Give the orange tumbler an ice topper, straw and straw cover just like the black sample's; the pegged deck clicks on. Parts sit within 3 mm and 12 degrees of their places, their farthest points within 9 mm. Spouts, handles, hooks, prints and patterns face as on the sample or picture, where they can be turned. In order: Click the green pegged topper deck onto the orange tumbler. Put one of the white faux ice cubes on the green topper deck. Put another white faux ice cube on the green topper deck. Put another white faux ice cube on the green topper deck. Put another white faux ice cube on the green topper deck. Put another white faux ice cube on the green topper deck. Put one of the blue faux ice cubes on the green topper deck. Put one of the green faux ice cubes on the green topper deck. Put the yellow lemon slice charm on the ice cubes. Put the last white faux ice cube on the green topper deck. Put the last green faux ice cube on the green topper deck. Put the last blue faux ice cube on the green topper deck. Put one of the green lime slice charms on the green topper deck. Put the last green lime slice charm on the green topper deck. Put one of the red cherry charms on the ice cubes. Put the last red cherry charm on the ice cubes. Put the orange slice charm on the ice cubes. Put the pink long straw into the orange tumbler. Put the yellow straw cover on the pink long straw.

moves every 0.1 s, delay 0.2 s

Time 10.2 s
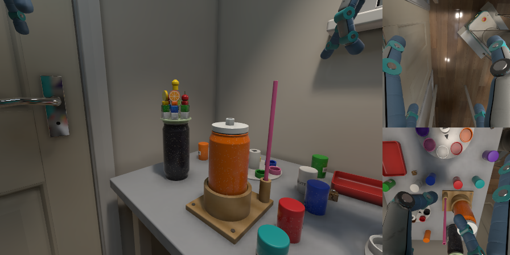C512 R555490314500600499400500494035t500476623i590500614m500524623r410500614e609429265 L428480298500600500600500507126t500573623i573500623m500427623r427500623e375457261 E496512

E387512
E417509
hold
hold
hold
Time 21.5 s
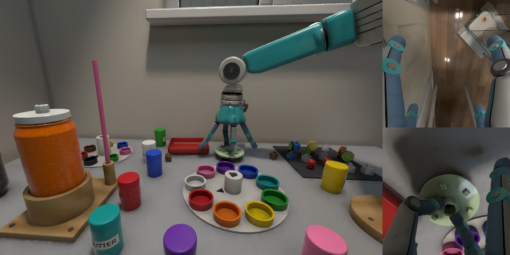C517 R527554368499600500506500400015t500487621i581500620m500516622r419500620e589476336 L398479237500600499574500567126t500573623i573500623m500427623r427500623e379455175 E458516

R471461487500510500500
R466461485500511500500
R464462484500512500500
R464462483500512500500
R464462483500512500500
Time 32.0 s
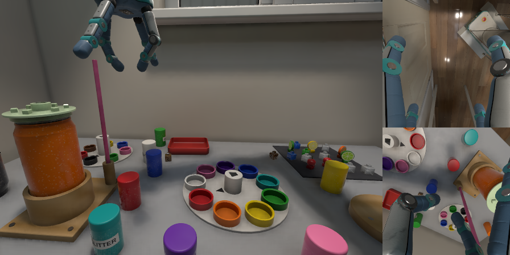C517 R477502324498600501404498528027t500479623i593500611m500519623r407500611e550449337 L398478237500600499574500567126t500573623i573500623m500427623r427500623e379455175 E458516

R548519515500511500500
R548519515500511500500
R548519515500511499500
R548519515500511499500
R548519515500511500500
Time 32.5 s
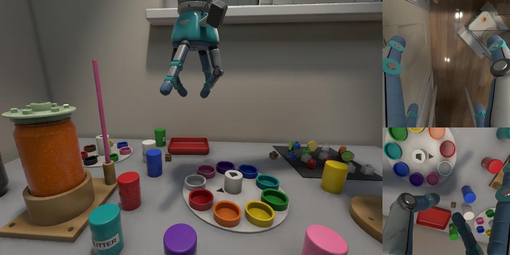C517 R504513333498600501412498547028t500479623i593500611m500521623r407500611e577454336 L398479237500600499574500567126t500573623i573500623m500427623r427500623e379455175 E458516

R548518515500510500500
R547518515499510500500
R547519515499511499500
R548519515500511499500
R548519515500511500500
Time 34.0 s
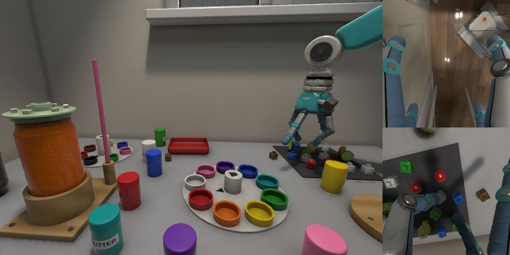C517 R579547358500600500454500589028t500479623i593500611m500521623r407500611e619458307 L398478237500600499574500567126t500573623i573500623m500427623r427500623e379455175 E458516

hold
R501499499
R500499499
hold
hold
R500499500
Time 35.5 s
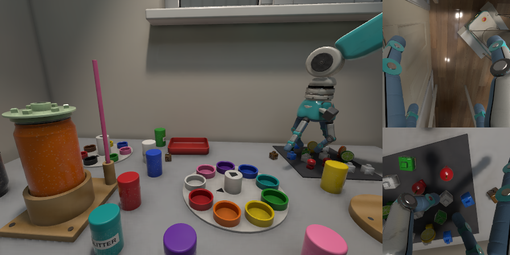C517 R581551359501600500455500589028t500479623i593500611m500521623r407500611e617459309 L398478237500600499574500567126t500573623i573500623m500427623r427500623e379455175 E458516

R501512501t500504500i503500497m500496500r497500497
R501507500m500495500
Rt500505500m500495500
R500500500t500505500m500495500
Rt500504500m500495500
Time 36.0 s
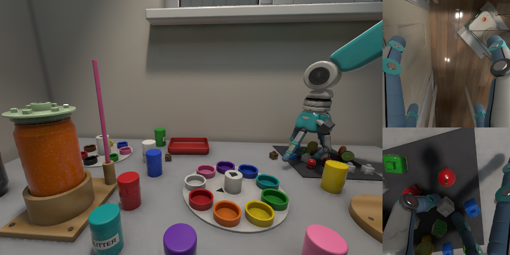C517 R582559360500600500455500589023t500482623i593500611m500518623r407500611e615460313 L398478237500600499574500567126t500573623i573500623m500427623r427500623e379455175 E458516

Rt500502499m500495498
Rt500510494i502500499m500484491r498500499
Rt500517489i499500501m500475482r501500501
Rt500520487i496500503m500472480r504500503
Ri494500505r506500505
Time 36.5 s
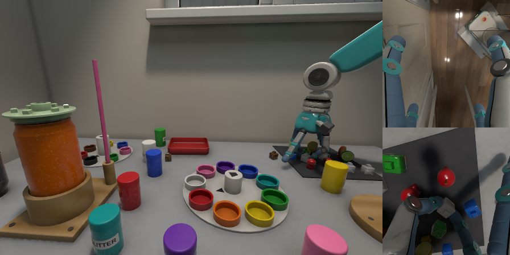C517 R582559360500600500455500589014t500486623i593500612m500513623r407500612e615460313 L398478237500600499574500567126t500573623i573500623m500427623r427500623e379455175 E458516

R500494499
R500489499i494500504r506500504
R497482498i496500502r504500502
R492475495
R482472490i496500502r504500502
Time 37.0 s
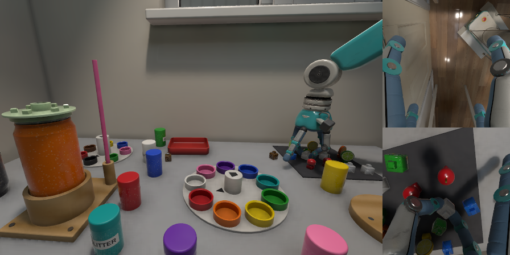C517 R582557360500600500455500589012t500487622i587500616m500512622r413500616e616460312 L398478237500600499574500567126t500573623i573500623m500427623r427500623e379455175 E458516

R472472486500499500500i494500503r506500503
R464474482500498500500
R459477479500498500500i494500503r506500503
R456478479
R455478479500498500500
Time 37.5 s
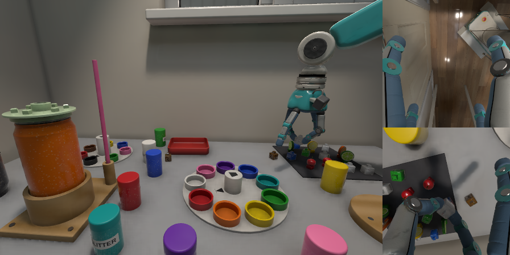C517 R569543354500600500454500589012t500487622i580500620m500512622r420500620e617458309 L398478237500600499574500567126t500573623i573500623m500427623r427500623e379455175 E458516

R456478478
R456478478500498501500
R456477478500498501500
R456478478499498500500
R456478478499498500500e467495525
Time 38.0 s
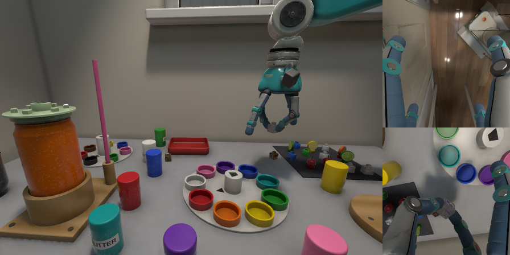C517 R545531342500600501451499587012t500487622i576500621m500512622r424500621e611458317 L398478237500600499574500567126t500573623i573500623m500427623r427500623e379455175 E458516

R455478478500498500500e462491524
R456477478500498500500
R456478478500498501500
R456478478500498501500
R456477478
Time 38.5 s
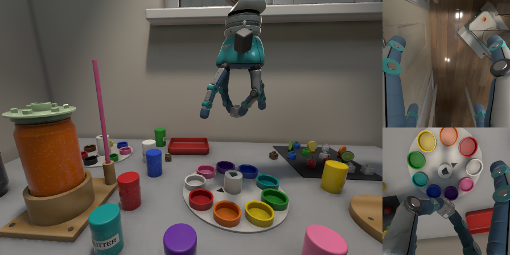C517 R520519330500600500448500585012t500487622i576500621m500512622r424500621e592456330 L398479237500600499574500567126t500573623i573500623m500427623r427500623e379455175 E458516

R455477477500498500500
R456478478e450486504
R456479479500498501500e452485499
R456479479500498501500
R455483482500498500500
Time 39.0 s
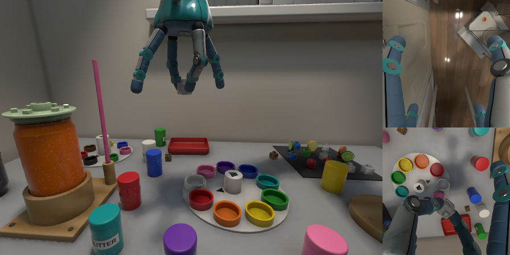C517 R495508318500600500445500583012t500487622i576500621m500512622r424500621e565449337 L398478237500600499574500567126t500573623i573500623m500427623r427500623e379455175 E458516

R452489486500498500500
R450497491500498501500
R449502495500498501500
R448505497500498500500
R449507498500498500500e454507482
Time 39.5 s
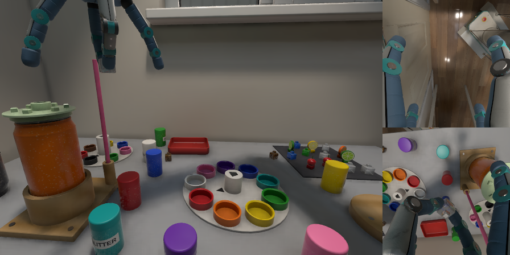C517 R469501310500600500442500581012t500487622i576500621m500512622r424500621e538446333 L398478237500600499574500567126t500573623i573500623m500427623r427500623e379455175 E458516

R453509498500498501500
R460510498
R473512499
R484512500
R494508500500499501500
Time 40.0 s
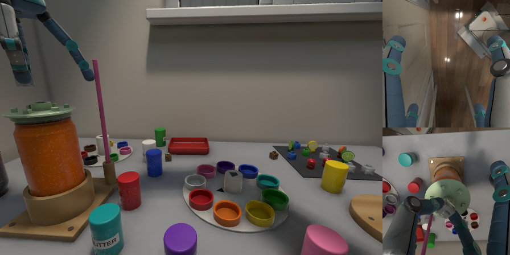C517 R442506308500600500439500579012t500487622i576500621m500512622r424500621e513451324 L398478237500600499574500567126t500573623i573500623m500427623r427500623e379455175 E458516

R499503500
hold
R501499499
R501499499
hold
hold
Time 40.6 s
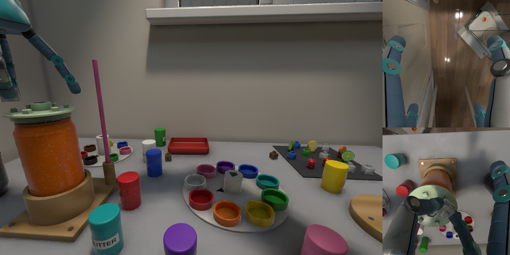C517 R437510308499600500438500579012t500487622i576500621m500512622r424500621e509455322 L398478237500600499574500567126t500573623i573500623m500427623r427500623e379455175 E458516

hold
hold
R502498499
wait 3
R500500499500500499500
R500502498
R501504498500499499500
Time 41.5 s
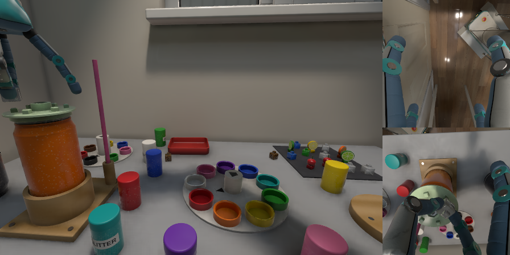C517 R438510308499600500438500579012t500487622i576500621m500512622r424500621e509454323 L398478237500600499574500567126t500573623i573500623m500427623r427500623e379455175 E458516

R501504498t500520487i499500500m500474482r501500500
R501504498
R501504499
R501504499
R501505499
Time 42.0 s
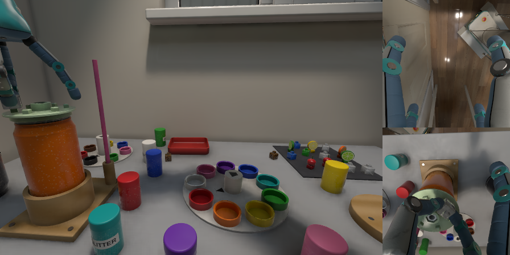C517 R438513308501600500438501578012t500487622i575500622m500512622r425500622e509456322 L398478237500600499574500567126t500573623i573500623m500427623r427500623e379455175 E458516

R500507500
R500508500499500499500
R501508500
R501510500
R501512500
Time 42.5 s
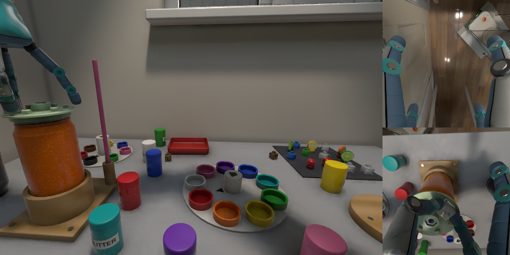C517 R437515308501600499438501578011t500488621i575500622m500512622r425500622e508457323 L398478237500600500574500567126t500573623i573500623m500427623r427500623e379455176 E458516

R500499500500500500500t500518489m500472481
hold
hold
hold
hold
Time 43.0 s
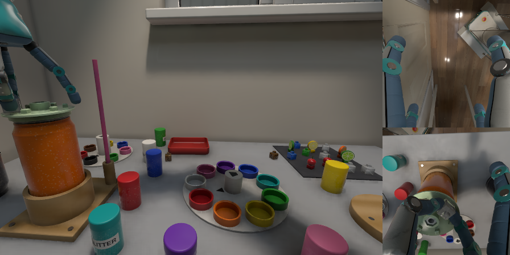C517 R437514308500600499438501578012t500487621i575500622m500512622r425500622e509457323 L398478237500600499574500567126t500573623i573500623m500427623r427500623e379455175 E458516

hold
R501500499500500499500t500514492m500480487
R501499499t500504498m500494497
Rt500499500m500501500
Rt500498500m500502500
Rt500498500
hold
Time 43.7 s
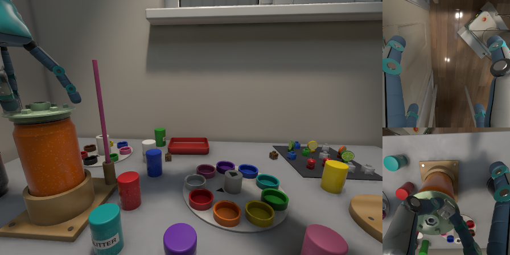C517 R438514308501600499438502578015t500486622i575500622m500514622r425500622e508457323 L398478237500600499574500567126t500573623i573500623m500427623r427500623e379455175 E458516

Ri501500499m500501500r499500499
R501498500
R501494500
R501488499i501500500r499500500
R502479499
R505472500500502500500i502500500r498500500
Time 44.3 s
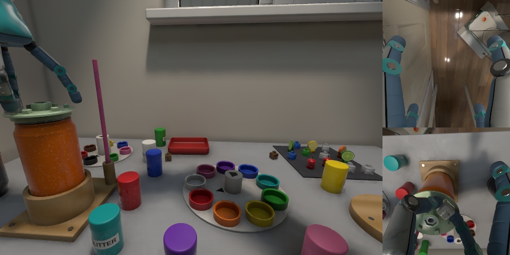C517 R438514308501600499438502578018t500484622i576500621m500516622r424500621e508457323 L398478237500600499574500567126t500573623i573500623m500427623r427500623e379455175 E458516

R514471502500504501500t500499501i509500496m500502501r491500496
R525475504500505501500t500498501i511500493r489500493
R538484507499507501500t500498501i511500493m500502501r489500493e536487518
R547492509499508501500i511500492r489500492e546489521
R552497510499507501500t500499500i507500495m500501500r493500495e551493521
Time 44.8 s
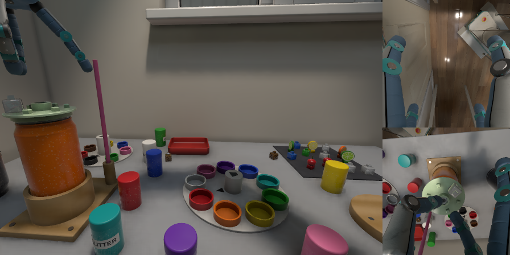C517 R444501309500600499442501581020t500483623i583500618m500517623r417500618e515450325 L398478237500600499574500567126t500573623i573500623m500427623r427500623e379455175 E458516

R553499511500507501500t500499500i506500495m500501500r494500495
R553499511500508501500i504500497r496500497
R554499510499508501500
R553499510499507501500
R553499510499507501500
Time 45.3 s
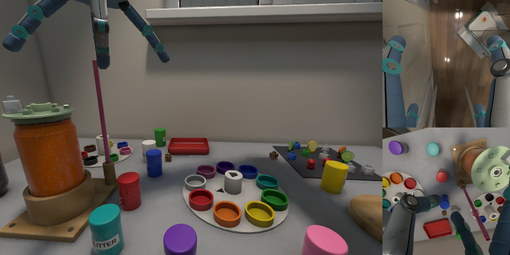C517 R471500315497600498454500589023t500482623i595500610m500518623r405500610e543447335 L398479237500600499574500567126t500573623i573500623m500427623r427500623e379456175 E458516

R554499510499508501500
R554499510500508501500e559503490
R553499510500508501500e558503484
R553499510500507501500
R553503511499507500500
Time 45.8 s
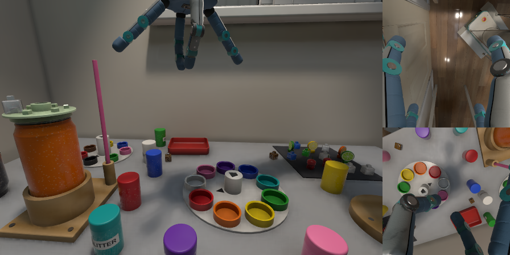C517 R501500321494600497468500595024t500482623i596500609m500518623r404500609e576449334 L398479237500600499574500567126t500573623i573500623m500427623r427500623e379455175 E458516

R552507511499508500500
R550513510500508501500
R548518509500508501500
R547522509500508501500
R547523509500507501500
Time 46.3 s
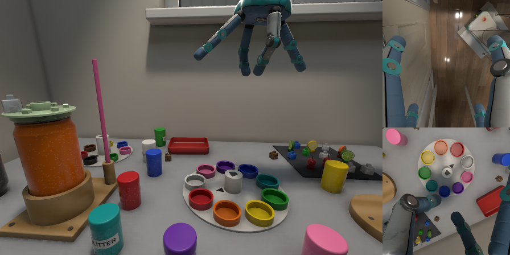C517 R529503327491600498482501598024t500482623i596500609m500518623r404500609e606454320 L398478237500600499574500567126t500573623i573500623m500427623r427500623e379455175 E458516

R547524509500507501500
R547524509500508501500e525510460
R546524509500508501500
R546523510500507501500
R547524510500507501500
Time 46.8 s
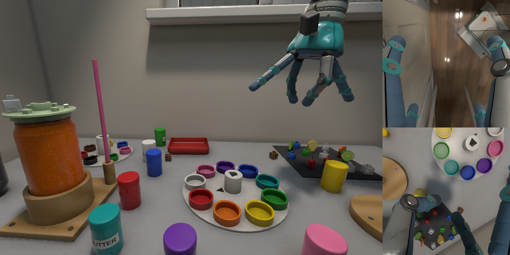C517 R555517332489599499497501600024t500482623i596500609m500518623r404500609e625460297 L398478237500600499574500567126t500573623i573500623m500427623r427500623e379455176 E458516

R547524509501508501500
R547524509501508501500e507504475
R546524509500507501500
R546524510500507502500e500494490
R546524509500508501500e496483497
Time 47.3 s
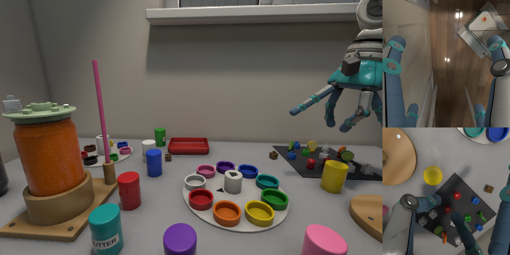C517 R581531338486599502512500599024t500482623i596500609m500518623r404500609e631462280 L398478237500600499574500567126t500573623i573500623m500427623r427500623e379455175 E458516

R542523508501507501500e493481505
R536523508501506501500e493484511
R527520506501505500500e495493512
R517515503500503500500e496497512
R508509501e497497509
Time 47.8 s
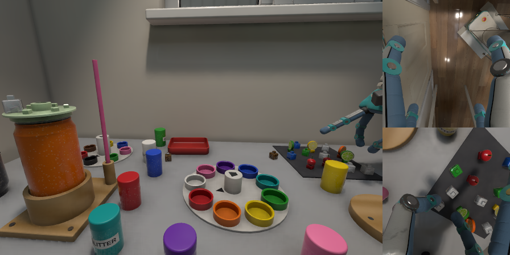C517 R605545343484599504525500597024t500482623i596500609m500518623r404500609e629455280 L398478237500600499574500567126t500573623i573500623m500427623r427500623e379455175 E458516

R502504500e498497505
Re498497503
hold
hold
hold
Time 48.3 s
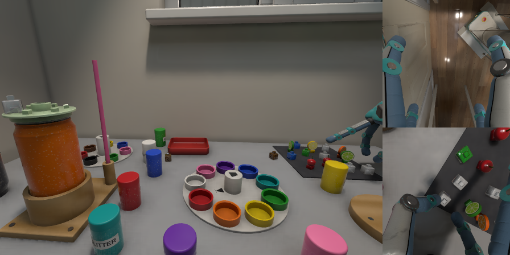C517 R610550344484599504527500596024t500482623i596500609m500518623r404500609e627454284 L398478237500600499574500567126t500573623i573500623m500427623r427500623e379455175 E458516

hold
hold
R499499500
hold
hold
R500499500
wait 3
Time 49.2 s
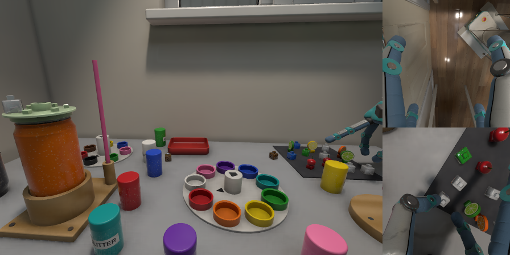C517 R609550344484599504527500596024t500482623i596500609m500518623r404500609e627453284 L398478237500600499574500567126t500573623i573500623m500427623r427500623e379455175 E458516

Re504507495
Re507512491
hold
hold
hold
hold
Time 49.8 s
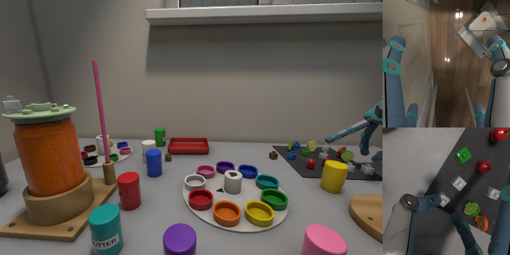C517 R609550344484599505527500596024t500482623i596500609m500518623r404500609e629457282 L398478237500600499574500567126t500573623i573500623m500427623r427500623e379455175 E458516

hold
R501502500
R501506500
R501511500500499501500e497498509
R501514500501498501500t500504500m500496500e495496513
R501513500m500495500e495497513
R501511499500499500500t500504500e496499511
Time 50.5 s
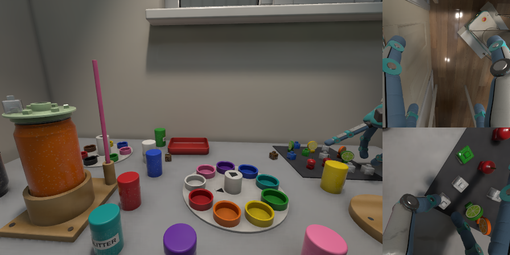C517 R609553344483598504527500596024t500482623i596500609m500518623r404500609e628457284 L398478237500600499574500567126t500573623i573500623m500427623r427500623e379455175 E458516

R501506499m500497499e497499508
R501501500t500509496i499500501m500487493r501500501e498498505
Rt500516490i496500503m500477485r504500503e499498502
Rt500521486i493500505m500471479r506500505
R500499500m500473481
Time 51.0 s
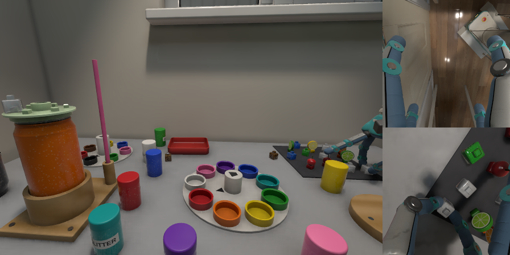C517 R610558344483598504525500597015t500486623i596500609m500514623r404500609e626455289 L398478237500600499574500567126t500573623i573500623m500427623r427500623e379455175 E458516

Rt500519488i495500504r505500504
Ri494500504r505500504
R500495500r506500504
R500489499i494500504r505500504
R497481498500499500500i494500503
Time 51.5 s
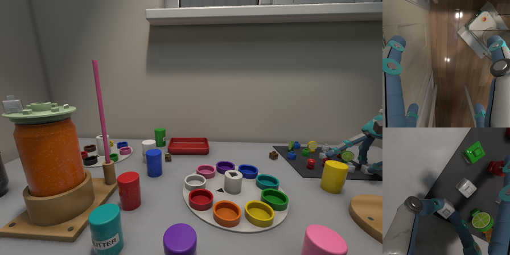C517 R610558344483598504525500597012t500488622i588500615m500513622r411500615e626455289 L398479237500600499574500567126t500573623i573500623m500427623r427500623e379455175 E458516

R491473498500498500500i494500503r503500502
R482468496500497500500i494500503r502500501
R473467495500496500500i495500503r501500500
R465467494500494500500
R460468493500493500500r502500501
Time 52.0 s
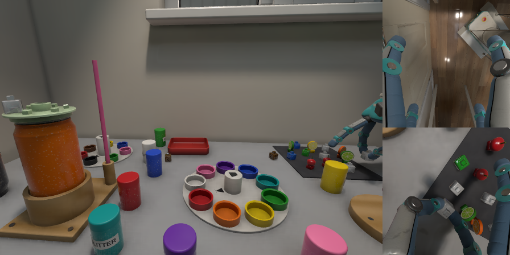C517 R605547343483598504522500597012t500488622i579500620m500513622r417500619e627452283 L398478237500600499574500567126t500573623i573500623m500427623r427500623e379455175 E458516

R457469492500493500500r504500502
R456469492500492500500e499499501
R457469493500492500500e500502505
R457469493500493501500r503500501
R456469493499493501500
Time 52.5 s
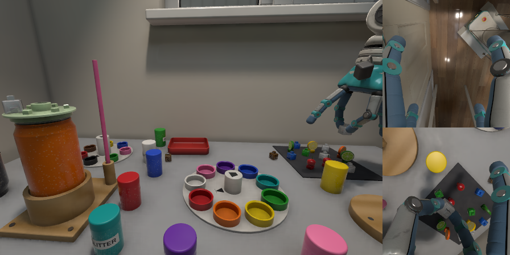C517 R583530339483599502509499600012t500488622i576500622m500513622r420500620e626448280 L398478237500600499574500567126t500573623i573500623m500427623r427500623e379455175 E458516

R456468493500493500500r503500501
R456468493500493500500
R457469492500493500500
R457469492500492501500
R457469493500492501500
